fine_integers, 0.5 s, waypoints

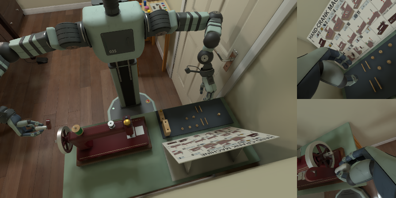R 399 -411 217, 4 94 -33, 71 -26 -66, 10, tips 13 27 104, 21 49 105, 6 50 105, -8 36 47. L 395 375 189, 2 0 -100, -99 -16 -2, 26, tips 13 -20 104, 20 -59 105, 5 -59 105, -8 -34 55. Base. Camera 750 -8 849, -52 13 -85, 24 97 0
39896,-41077,21703,-18103,-7230,-5630,1039,1265,2653,10374,2063,4936,10536,560,4967,10480,-840,3585,4722,39477,37519,18917,-23835,20244,-205,2588,1286,-2011,10440,1962,-5861,10529,543,-5857,10504,-836,-3398,5543,0,0,0

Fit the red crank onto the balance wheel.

44571,-42228,14442,-15271,-6742,-6624,0,1477,4404,9737,1849,3998,10199,450,4244,10138,-839,3593,4724,39530,37519,18930,-23837,20250,-217,2609,1301,-2017,10441,1962,-5927,10528,546,-5852,10507,-834,-3397,5553,-3,-19,-1
